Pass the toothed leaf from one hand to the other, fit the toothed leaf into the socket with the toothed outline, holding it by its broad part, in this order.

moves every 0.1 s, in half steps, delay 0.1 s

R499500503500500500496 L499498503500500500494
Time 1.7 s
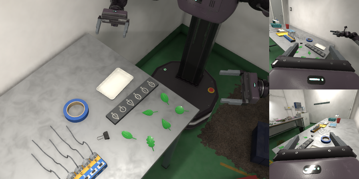C556 R474719467486507401401498514110e532746582 L581715397401507512511488599110e692714456

R501496502 L494500501499500498500
R502494499499498498493 L483500498498502497487
R504488495498498497500 L461502492496504493500
R509482491496496493500 L439504488494504490491
R510478490494494494495 L428506483495504487500e450504439
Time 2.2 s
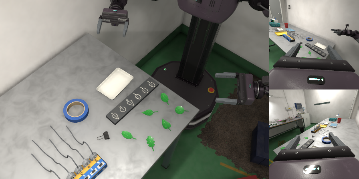C556 R474718467487507401401499513103e531746582 L576716396401510513512489599097e690712451

R510478490494494494500 L426506482494504485500e433520437
R510476490496494493497 L422506484494506485494e424518437
R512474489496494493500 L415508483493506483500
R513472486495494491496 L407508481490506483493
R515472485495494491500 L404508480490506483500
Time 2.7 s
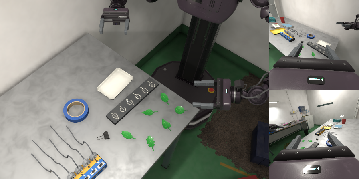C556 R478711462493503400401508507091e526747579 L552718389405526518517493598077e672714434

R513472486493494492497 L406508479492506482493
R513470486493492492500 L408506478492506482500
R513470486495492491496 L408506478492506482494
R516472487495494491500 L409508480492506482500
R516472487493494492496 L409508480492506482493
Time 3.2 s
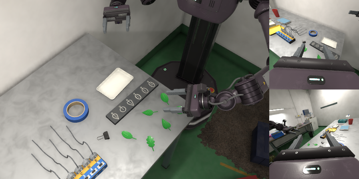C556 R481704457499499400401516500084e519748575 L526721383412543522523497597063e643707419

R514470488493494492500 L409508480492506482500
R511472487495494491500 L414508482493506483500
R510480490496494493500 L435504486493504488500e386420513
R509486495 L456502490495502491500e410432523
R510486497496498497500 L467504491496502493500e406444537
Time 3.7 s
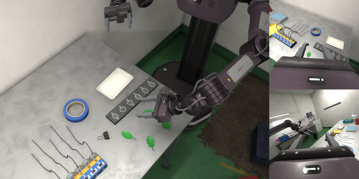C556 R483697453504494400403523494080e514749570 L503724377421557524528499596056e610687417

R511486496496496497500 L470502492497502495500e403458547
R507488496498496497500 L472496491495500496500e428478543
R505492497 L479496496495500496500
R505496497 L493500499
L504500503
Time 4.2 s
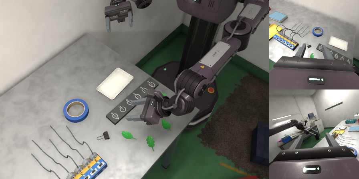C556 R485695452507492401404526492080e513749568 L495724375425561524530500595056e591677426

L506502503500500500500
hold
hold
hold
hold
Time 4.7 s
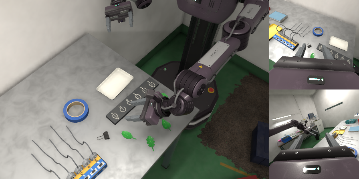C556 R485695452506492401404525492080e512749568 L495724374425562524530500595056e590677427

R504498503
R506496503
hold
hold
hold
R503502501e500506491 L505502504
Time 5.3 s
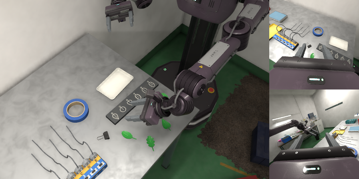C556 R485694452506492401404525492080e512749568 L495724374425562524530500595056e590677427

R503512501e500516491 L505510504e497516502
R503522501e497526495 L506522503e497528502
R503534501e496534497 L506534503e498538501
R503542501e502540499 L505542504e500544500
R504548503e505542502 L505548504e500548500
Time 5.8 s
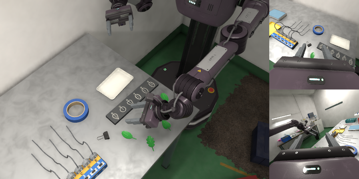C556 R485701452506492401404525492080e513754568 L495731374425562524530500595056e590682427

R504544503e502542499 L505542504e498546501
R503540501e499542498 L505540504e498544501
R503536501e495538496 L505536504e498542501
R503536501e496538497 L507536505e498542501
R503534501e495538498 L506534503e498540501
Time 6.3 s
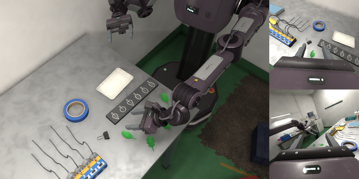C556 R485713452506492401404525492080e514765568 L495743374425562524530500595056e590694427

R503538501e496538497 L505536504e500542500
R504536503e496540497 L505536504e500540500
R504536503e496540497 L505536504e498542501
R503536501e495540496 L505536504e498542501
R503540501e498540497 L505540504e498544501
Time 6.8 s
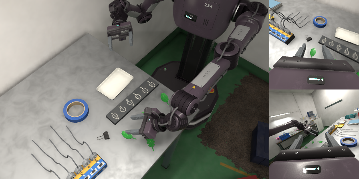C556 R485723452506492401404525492080e514776568 L495753374425562524530500595056e590705427

R503538501e496540497 L506538503e498542501
R503538501e496540497 L505538504e498542501
R503536501e496540497 L505536504e498542501
R503536501e496540497 L505536504e498542501
R503530501e491538496 L505530504e498538501
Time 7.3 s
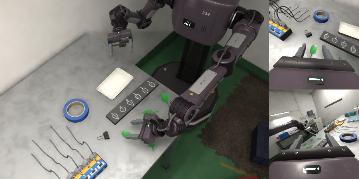C556 R485735452506492401404525492080e514787568 L495765374425562524530500595056e590716427

R503520501e487534493 L505520504e498532501
R503510501e490520494 L505510504e498518501
hold
hold
hold
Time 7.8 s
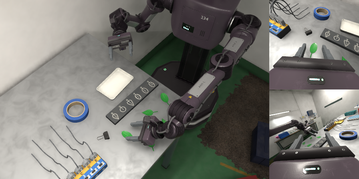C556 R485739452506492401404525492080e513794567 L495769374425562524530500595056e590722427

hold
L500506504500502500494
L494514506498502501490
L485524511498504501500e491520505
L481530511501504502500e489528509
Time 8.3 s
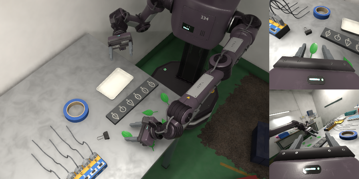C556 R485739452506492401404525492080e513794567 L493771375425562524531501595054e589723427

L484530512501504502500e489528509
L491522509e490522508
L497512506e497514504
L500506504e502508499
L505502504500500500500e502504499
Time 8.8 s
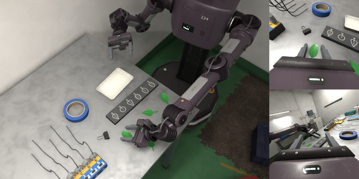C556 R485739452506492401404525492080e513794567 L489778376426561527534500594046e587728429

hold
hold
L505502504500500500479
hold
hold
hold
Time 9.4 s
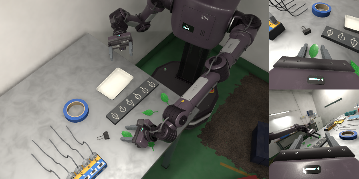C556 R485739452506492401404525492080e513794567 L489778376425561527534500594046e588728428

hold
hold
hold
hold
R503498498499500498497 L506492506500500500500
R506496494500498496500 L506482510504502500500e513490490
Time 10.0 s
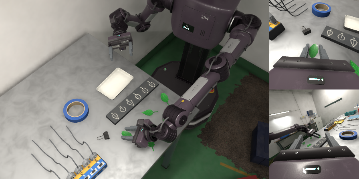C556 R485739452506492401404525492080e513794567 L489778376426561527534500594033e588728428

R510494490500498491500 L508462518510502501500e515482489
R514494488499498489500 L512450525514502504500e513478490
R515492485499496487494 L511444533518504504500e510480494
R514492481499496487492 L511446540525508504500e507488496
R513492479498496485500 L510452543530508504500e503496498
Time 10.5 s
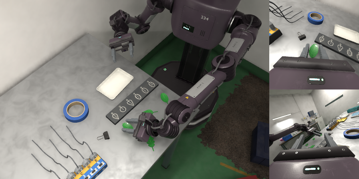C556 R488738448508491401407535489069e512795564 L490767382425556536537489592033e592723425

R514492481498498485497 L510456547532508505500e500502500
R515492482498498485500 L508456551535508506500e502506499
R515490482498496485497 L509456550536508507500e503508498
R514490481498496485500 L510458547535508506500e503508498
R514492481501496486500 L508460548535508506500e503510498
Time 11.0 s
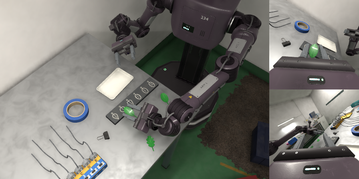C556 R491736443510488401414549485063e511796558 L492755394426536557544463581033e595722424

R514494481501496486500 L509460550535508506500
R514492481498496485495 L510456547535508506500
R516492480498496485500 L509456545535508506500
R514492481498498485497 L509456545535508506500
R513492482498498485500 L509456545535508506500
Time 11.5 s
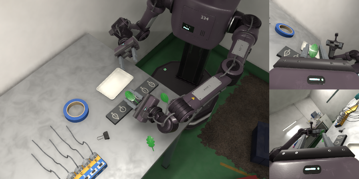C556 R494735437512487402421559483058e511797552 L493744406430514570551442564033e598725422

R515492482498496485497 L509458545536508507500
R514492481498496485500 L509458545536508507500
R514490481498496485500 L508456543535508506500
R514492483499496487500 L508458539531508506500e493536508
R512494484500498488500 L508464535528508505500
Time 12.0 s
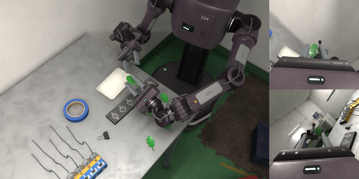C556 R498733431513484402432570479052e513797546 L494733417435485574559428537033e602735420

R508494489500498491500 L506474527521506504500
R506496494 L507484517513504502500
R504498500499500498500 L506490510
R503498501
hold
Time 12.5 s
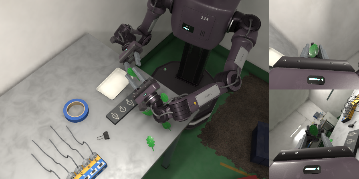C556 R499732429513482402438575478052e514798543 L495727423439471574562425522033e601742422

hold
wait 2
L505498504
L507498505
hold
hold
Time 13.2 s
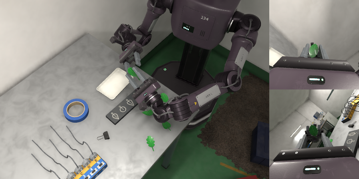C556 R499732429513482402438575478052e514798543 L496727423439471574562425522033e602742422

hold
R504498495498500501497
R505498488494500501500
R505496481494500501500
R508496477
R505494481498500501500
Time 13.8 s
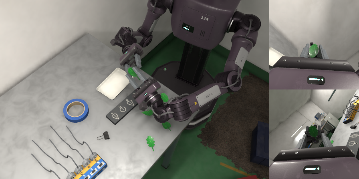C556 R500731425513479403437574476050e515798541 L496727423439471574562425522033e602742422

R505496488498500501497
hold
R502498499
R503498501500500500478
L502498503
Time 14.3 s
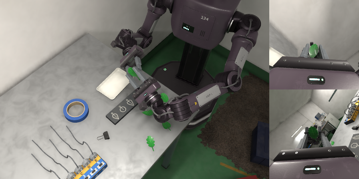C556 R501731423513479403437573475046e515798539 L496727423439471574562425522033e602742422

hold
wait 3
L504496503501500502521
hold
hold
hold
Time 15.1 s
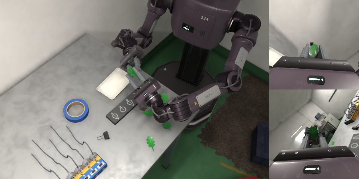C556 R501731423513479403436573475033e515798539 L496727423439471574562425522033e602742422

L502498503
R501498502
L506500499
L511502491
R503502501504500503500 L521508484499498498500
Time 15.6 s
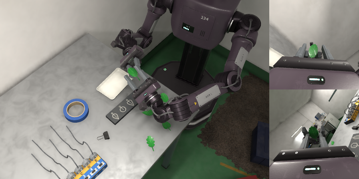C556 R501731423513479403437573475033e515798539 L496726423439471574563425522054e602742422

R504510503507500508500 L533514477496496497500
R504518503512500514500 L538520479492494498500
R505528504518500520500e471490505 L540524489485490494500
R505534504520500523500 L539526501479484491500
R505536504524500526500 L542526509475482491500
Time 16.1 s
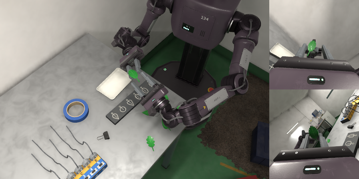C556 R501736423515489402430569482033e510797540 L504731417434477572559425530054e611745419

R505538504525500528500 L541528512474480490500
R504538507524500526500 L539528513474478490500
R502538508524500526500 L539526513472478491500
R503538505526500527500 L539526513471480489500e558524509
R501540506526500527500 L538528511473480488500
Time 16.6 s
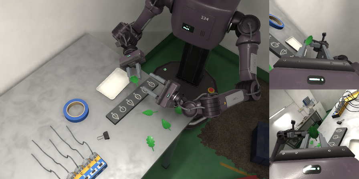C556 R502746424514515402414551495033e498791542 L514739420420502560543431559054e631759421

R501540506525500528500 L538528511474480490500
R502538508524500526500e468474484 L540526510474480490500
R500538509524500526500e469474478 L540526510474480490500
R499536507523500524500e466470485 L534524508476484490500
R500532504518500520500e463466495 L529518507482486492500
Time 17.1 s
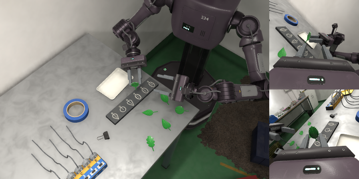C556 R502758426507540409404528505033e488784540 L525747422411524539521446582054e648762424

R498528505512500514500e471474505 L521512504486490496500
R500522504e489490509 L512506505492496498500
R501516502503500501500e501502506 L504500503
R501510502
hold
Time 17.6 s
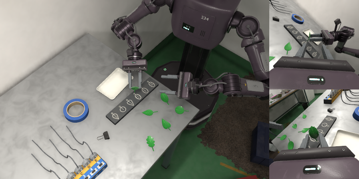C556 R502765426502550413402517507033e483779541 L529750423410532529513455588054e654762426

hold
R501498502
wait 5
L498498501
hold
L501500502
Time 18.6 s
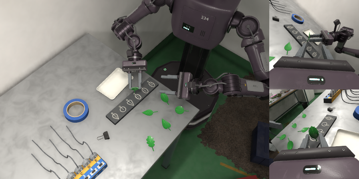C556 R502766426502550413402517507033e483779541 L529750423410532530513455588054e654762426

hold
hold
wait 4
R501500502499500503500
R500502500
R500502500
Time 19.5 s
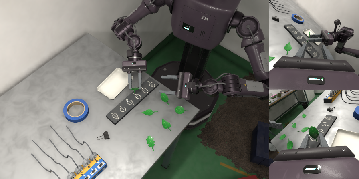C556 R502766426502550413402516507033e483780541 L529750423410532530513455588054e654762426

R498504501498500501500
R500506500
R501506502
R501506502
R501504502
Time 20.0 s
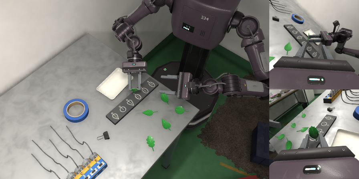C556 R501767426501549413401515507033e484781543 L529750423410532530513455588054e654762426

R501502502
hold
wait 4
R499500503
hold
hold
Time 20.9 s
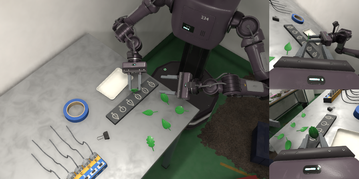C556 R501768426501549413401515507033e484781544 L529750423410532530513455588054e654762426

R501502502
R501504502
R501508502
R501510502
R499510503
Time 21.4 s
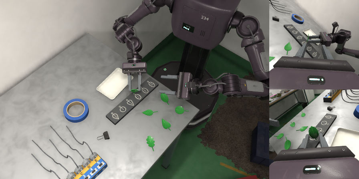C556 R501769426501549413401515507033e485781545 L529750423410532530513455588054e654762426

hold
R501508502
hold
hold
R501506502503500501527
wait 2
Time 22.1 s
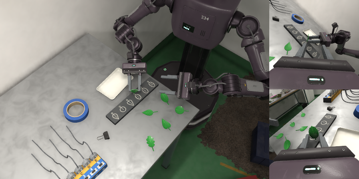C556 R501770426501548412401515507033e485782546 L529751423410532530513455588054e654762426

hold
hold
hold
hold
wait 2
R501498502
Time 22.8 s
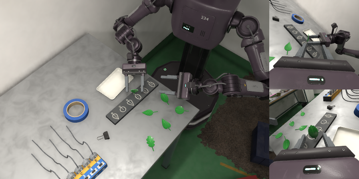C556 R501771426501549413401515507060e485782546 L529751423410532530513455588054e654762426

R500496504
R500494509
R501486518500500500503
R500478530
R502462536500500500509
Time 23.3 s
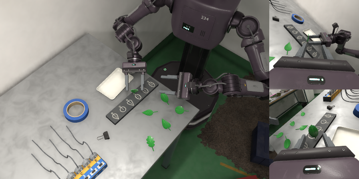C556 R501769428501549413401515507060e484781546 L529750423410532530513455588054e654762426

R501448538e462460501
R501440534e443434504
R500436530e439418506
R501446522e452428504
R500462516e471450502
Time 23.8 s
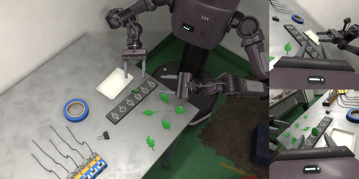C556 R501755437501549413401515507069e473767548 L529750423410532530513455588054e654762426

R500478509e486474499
R498488505e495488498
hold
R497500504 L497498504
hold
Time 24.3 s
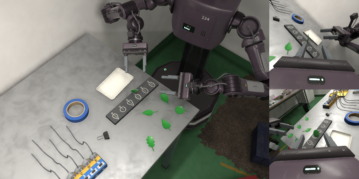C556 R502750439501549413401515507069e469760549 L530750423410531530513455588054e654762426

Re505510493
Re513528479
R499498503e521540468
Re523540464 L501500502
R503500501e518528474
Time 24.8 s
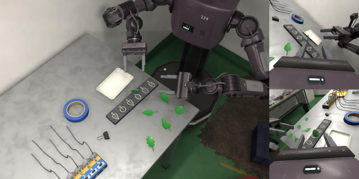C556 R501750439501549413401515507069e471764545 L529750423410532530513455588054e654762426

R501500502e509512488
Re502502495
L501498502
hold
hold
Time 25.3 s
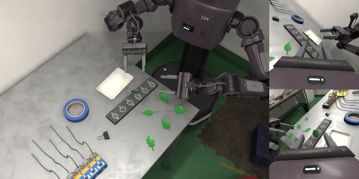C556 R501750439501549413401515507069e473768542 L529750423410532530513455588054e654762426

R503498501
hold
hold
hold
hold
hold
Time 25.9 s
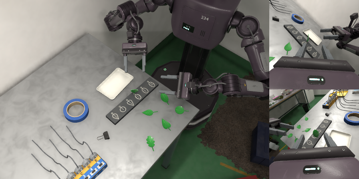C556 R501750439501549413401515507069e473768542 L529750423410532530513455588054e654762426

hold
hold
hold
hold
hold
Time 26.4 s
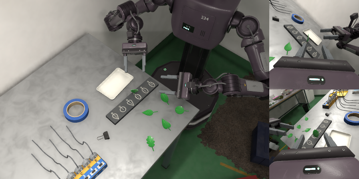C556 R501750439501549413401515507069e473768542 L529750423410532530513455588054e654762426

done
